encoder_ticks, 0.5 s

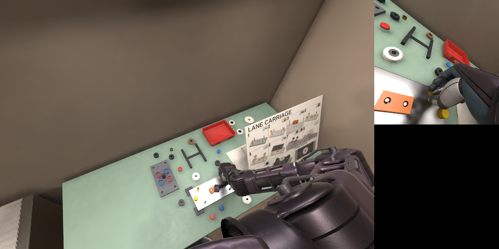R joints 9 63 -73 104 -16 -51 111, 307 -304 25, 0 0 -100, 94 -34 0, 8, tips 13 27 104, 20 49 106, 5 47 105, -8 35 50, -18 34 45. Torso joints 863. Base. Camera 118 -37 758, 56 -27 -78, -44 -90 0
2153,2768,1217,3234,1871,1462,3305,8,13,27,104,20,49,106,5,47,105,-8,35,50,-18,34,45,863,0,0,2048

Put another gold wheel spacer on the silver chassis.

2152,2770,1217,3233,1868,1468,3304,14,12,23,104,20,52,106,5,51,105,-9,34,51,-18,34,45,863,0,0,2048
